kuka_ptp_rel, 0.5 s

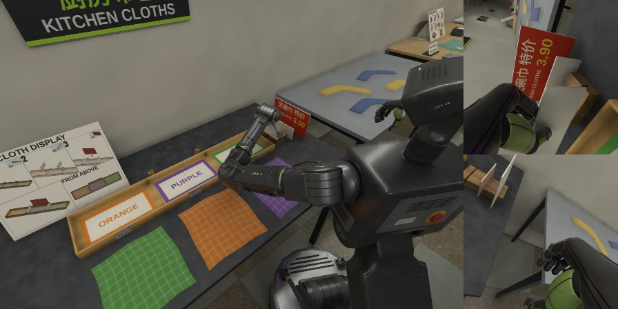R joints 102 79 -82 132 -100 75 -136, 397 -271 204, 0 1 -100, 98 19 0, 51, tips 14 14 124, 21 80 125, 4 80 125, -12 81 122, -27 83 110. L joints 52 42 -42 102 52 -62 -33, 599 183 126, 58 20 -79, -41 91 -7, 0, tips 16 -38 124, 20 -53 126, 4 -51 125, -12 -49 122, -28 -49 109. Torso joints 352. Base. Camera -306 500 764, 74 -11 -66, -16 -99 -2

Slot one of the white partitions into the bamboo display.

R: PTP_REL {A1 -0.07, A2 -0.06, A3 -0.06, A4 -0.17, A5 -0.03, A6 -0.08, A7 -0.10}
L: PTP_REL {A1 -11.01, A2 21.04, A3 8.98, A4 6.81, A5 17.86, A6 8.18, A7 -10.12}
L: SET_thumb({thumb_x -1.4, thumb_y -0.5, thumb_z 0.2})
